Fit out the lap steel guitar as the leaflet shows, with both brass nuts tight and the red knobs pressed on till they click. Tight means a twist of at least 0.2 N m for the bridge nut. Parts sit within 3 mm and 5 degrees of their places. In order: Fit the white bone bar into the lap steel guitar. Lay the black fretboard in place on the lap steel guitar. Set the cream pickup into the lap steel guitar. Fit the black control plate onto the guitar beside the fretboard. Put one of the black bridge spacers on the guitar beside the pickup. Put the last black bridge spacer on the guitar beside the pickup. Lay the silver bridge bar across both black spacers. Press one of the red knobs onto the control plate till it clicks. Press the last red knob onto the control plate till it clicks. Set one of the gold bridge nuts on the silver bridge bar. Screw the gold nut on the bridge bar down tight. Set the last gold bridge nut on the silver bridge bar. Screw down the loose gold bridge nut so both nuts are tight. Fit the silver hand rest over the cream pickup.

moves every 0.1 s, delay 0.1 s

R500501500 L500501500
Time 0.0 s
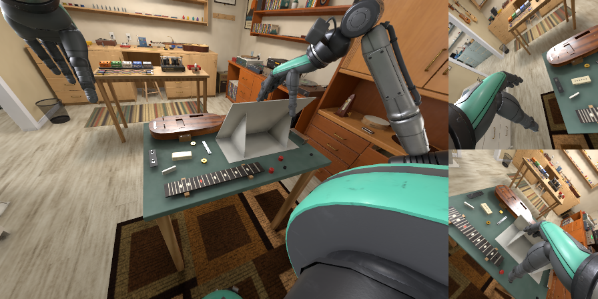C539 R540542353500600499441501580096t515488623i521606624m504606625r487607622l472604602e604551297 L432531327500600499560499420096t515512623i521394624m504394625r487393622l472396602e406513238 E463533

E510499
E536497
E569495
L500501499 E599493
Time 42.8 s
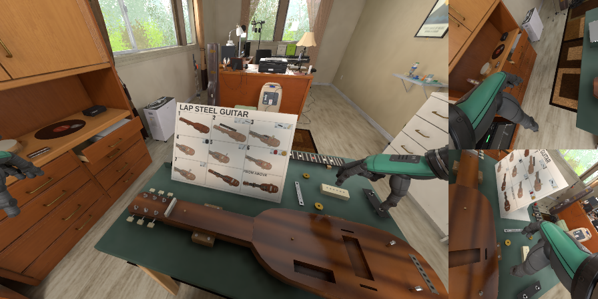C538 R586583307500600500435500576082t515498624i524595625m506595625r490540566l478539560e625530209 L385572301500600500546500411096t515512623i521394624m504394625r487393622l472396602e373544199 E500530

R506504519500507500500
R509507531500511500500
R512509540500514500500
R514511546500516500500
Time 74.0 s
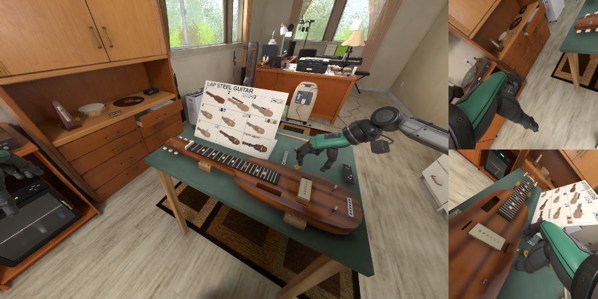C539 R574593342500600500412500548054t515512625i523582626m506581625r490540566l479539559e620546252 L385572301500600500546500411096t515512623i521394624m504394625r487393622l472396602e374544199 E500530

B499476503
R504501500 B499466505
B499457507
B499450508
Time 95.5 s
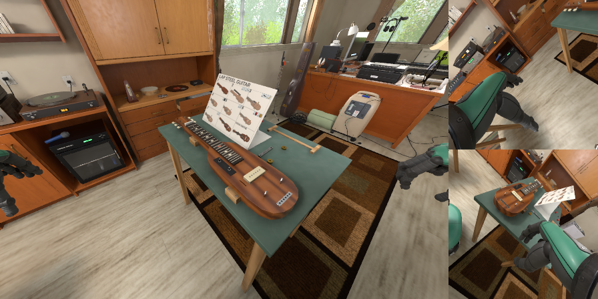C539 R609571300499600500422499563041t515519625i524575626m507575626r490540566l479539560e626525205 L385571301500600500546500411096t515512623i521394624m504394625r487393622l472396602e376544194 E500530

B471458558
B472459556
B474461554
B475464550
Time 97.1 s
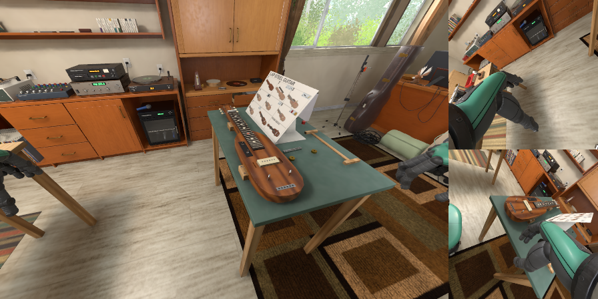C539 R609571300499600500422499563041t515519625i524575626m507575626r490540566l479539560e624525203 L385571300500600500546500411096t515512623i521394624m504394625r487393622l472396602e374544198 E500530

B499485504
B499482505
B498480506
B498477507
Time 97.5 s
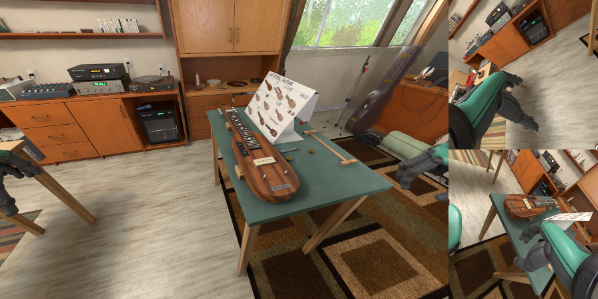C539 R609571300499600500422499563041t515519625i524575626m507575626r490540566l479539560e623525204 L385571300500600500546500411096t515512623i521394624m504394625r487393622l472396602e374544199 E500530

B498474508
B498471509
B498467508
B498464509
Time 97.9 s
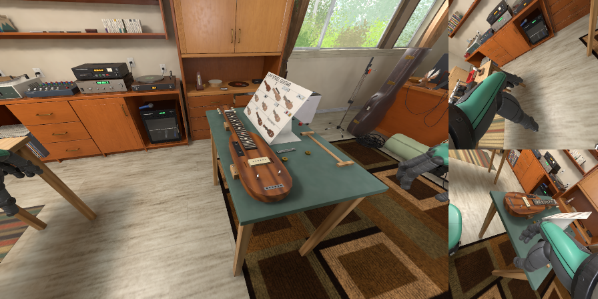C538 R612569301500600501422500563041t515519625i524575626m507575626r490540566l479539560e631526208 L387572302501600501547500412096t515512623i521394624m504394625r487393622l472396602e380544203 E500530

B499462511
B499460512
B498459513
B496458513
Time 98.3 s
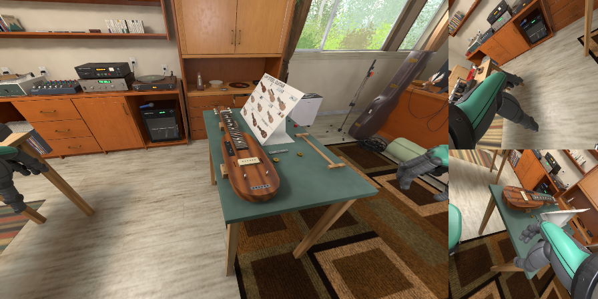C538 R613572302498600500422499563041t515519625i524575626m507575626r490540566l479539560e629527208 L389571302500600500546500411096t515512623i521394624m504394625r487393622l472396602e378543203 E500530

B496457514
B497454514
B497451515
B497448515
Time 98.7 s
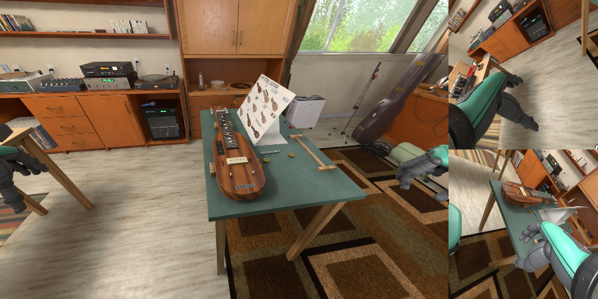C538 R613571302499600500422499563041t515519625i524575626m507575626r490540566l479539560e629527209 L389572303500600500546500411096t515512623i521394624m504394625r487393622l472396602e377543205 E500530

B497447516
B497445516
B497444517
B497443517
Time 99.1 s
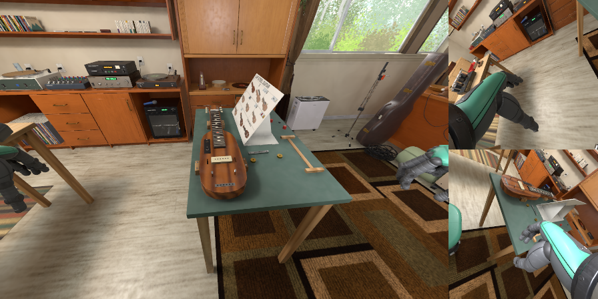C538 R613571302499600500422499563041t515519625i524575626m507575626r490540566l479539560e632527209 L389572303500600500546500411096t515512623i521394624m504394625r487393622l472396602e380543204 E500530

B496442517
B496441518
B497440518
B497439518
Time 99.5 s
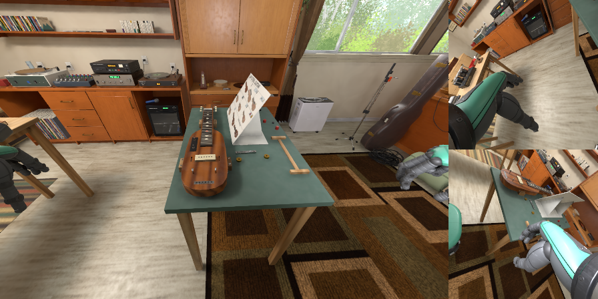C538 R613571302499600500422499563041t515519625i524575626m507575626r490540566l479539560e632527209 L389571303500600500546500411096t515512623i521394624m504394625r487393622l472396602e380543204 E500530

B496438518
B496436517
B496435517
B497438519
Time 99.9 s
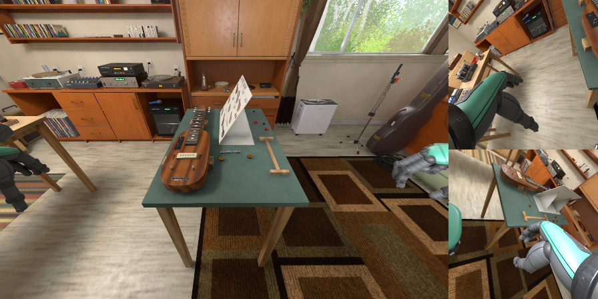C537 R609572304498600501422498563041t515519625i524575626m507575626r490540566l479539560e626528215 L385571305499600501546501411096t515512623i521394624m504394625r487393622l472396602e374544208 E500530

B497440519
B497440519
B496440518
B496440518
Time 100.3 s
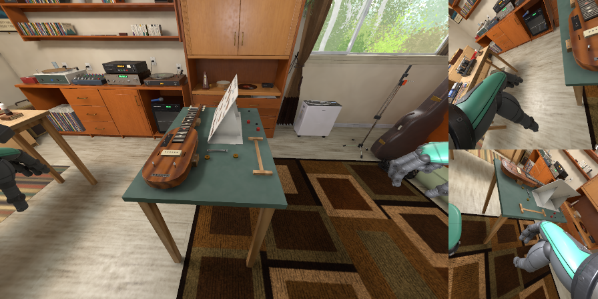C538 R609572305499600500422499563041t515519625i524575626m507575626r490540566l479539560e624528213 L385572305500600500546500411096t515512623i521394624m504394625r487393622l472396602e372544208 E500530

B496440518
B497441518
B497442518
B497443517
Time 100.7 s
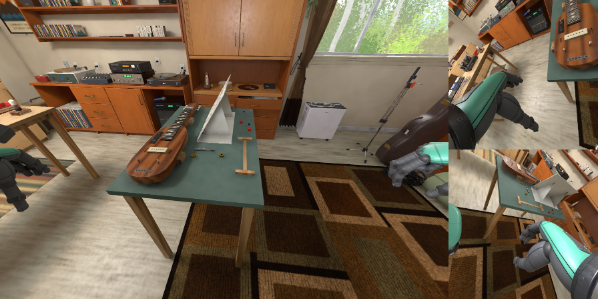C538 R609572304499600500422499563041t515519625i524575626m507575626r490540566l479539560e624528213 L385572305500600500546500411096t515512623i521394624m504394625r487393622l472396602e372544208 E500530

B497444516
B497446516
B497447516
B497449515
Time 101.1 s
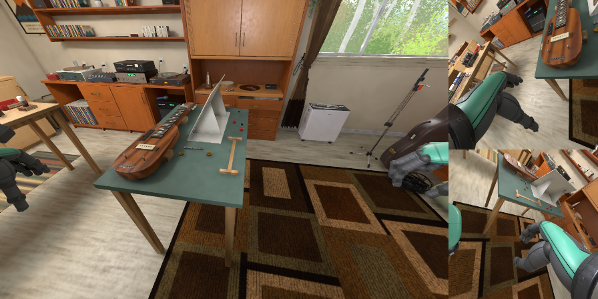C538 R609572304499600500422499563041t515519625i524575626m507575626r490540566l479539560e624528213 L385572305500600500546500411096t515512623i521394624m504394625r487393622l472396602e372544208 E500530

B497451514
B497453514
B497455514
B497457513
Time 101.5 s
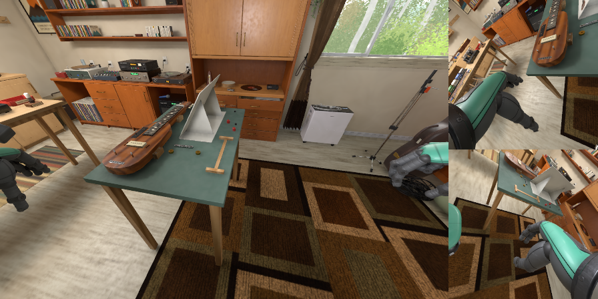C538 R609572304499600500422499563041t515519625i524575626m507575626r490540566l479539560e627528213 L385572305500600500546500411096t515512623i521394624m504394625r487393622l472396602e374544207 E500530

B497459512
B498461511
B498464511
B498467510
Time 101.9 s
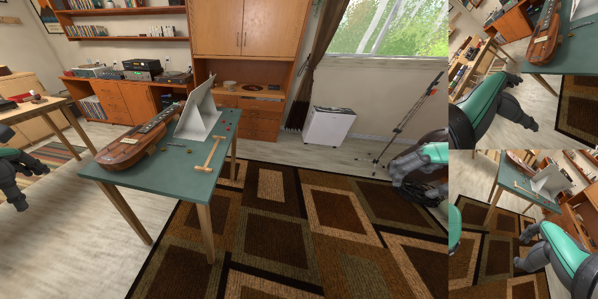C538 R609572305499600500422499563041t515519625i524575626m507575626r490540566l479539560e624528213 L385572305500600500546500411096t515512623i521394624m504394625r487393622l472396602e372544208 E500530

B498470509
B498472508
B498475508
B498478507
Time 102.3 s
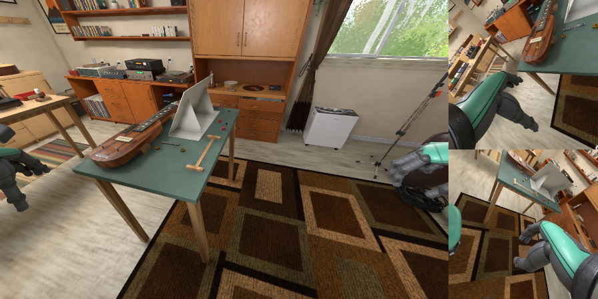C538 R609572304499600500422499563041t515519625i524575626m507575626r490540566l479539560e624528213 L385572305500600500546500411096t515512623i521394624m504394625r487393622l472396602e372544208 E500530

B499480506
B499483505
B499486504
B499490503
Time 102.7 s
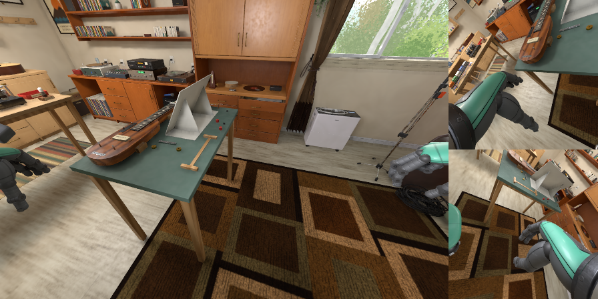C538 R609572304499600500422499563041t515519625i524575626m507575626r490540566l479539560e624528213 L385572305500600500546500411096t515512623i521394624m504394625r487393622l472396602e372544208 E500530

B499493502
B500496501
hold
B504497504
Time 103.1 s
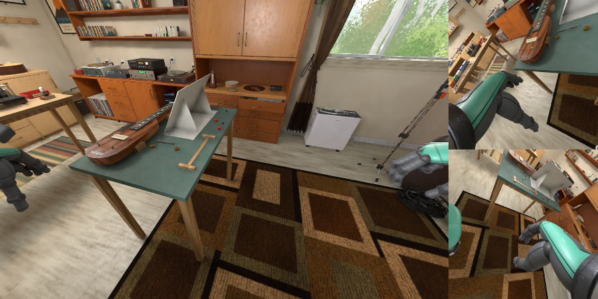C538 R609572305499600500422499563041t515519625i524575626m507575626r490540566l479539560e624528213 L385572305500600500546500411096t515512623i521394624m504394625r487393622l472396602e372544208 E500530

B508493509
B514488515
B519484520
B525481525
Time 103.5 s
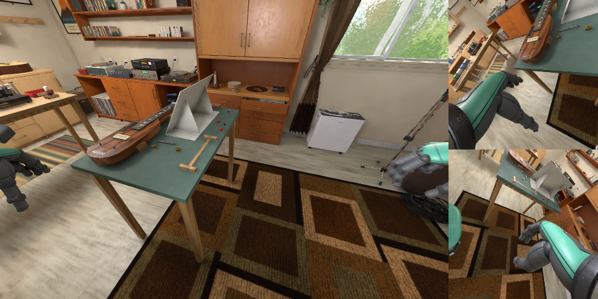C538 R609572305499600500422499563041t515519625i524575626m507575626r490540566l479539560e626528216 L385572305500600500546500411096t515512623i521394624m504394625r487393622l472396602e374544209 E500530

B530477530
B534474535
B538471539
B541469542
